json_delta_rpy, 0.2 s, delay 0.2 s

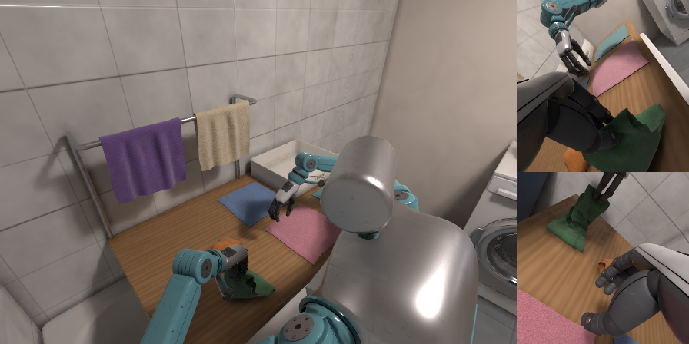R 458 -160 122, 2 9 -100, 21 97 9, 40, tips 15 19 124, 21 74 125, 4 74 125. L 394 129 132, 3 -20 -98, -16 97 -20, 5, tips 15 -32 125, 21 -52 126, 4 -52 126. Base. Camera 30 456 762, 57 -64 -51, -75 -66 -1

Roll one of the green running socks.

{"right": {"grip": 0.41}, "left": {"position": {"x": 0.1, "y": 6.1, "z": -1.0}, "grip": 0.00}}
